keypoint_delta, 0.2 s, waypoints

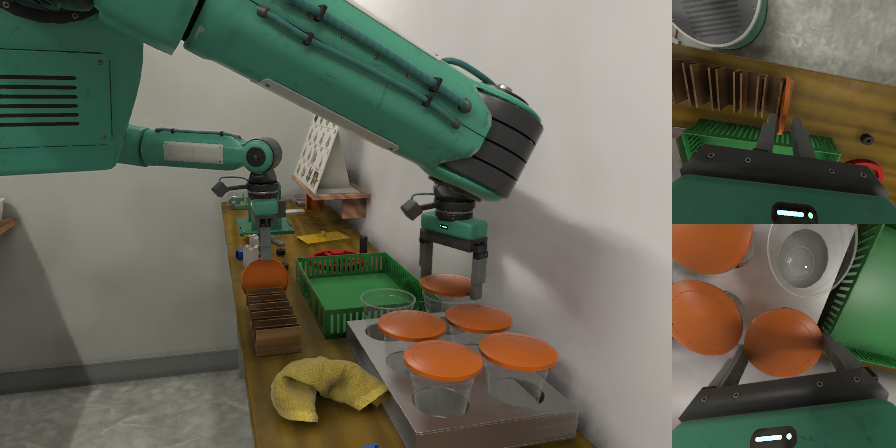R 203 323 897, 0 100 1, -62 0 79, 102. L -151 329 1104, 0 100 0, -23 0 97, 22. Base. Camera 452, 0 23 97, 100 0 0

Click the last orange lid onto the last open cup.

R500516500495500509507500493 L500520498502500498500501507 B500500500
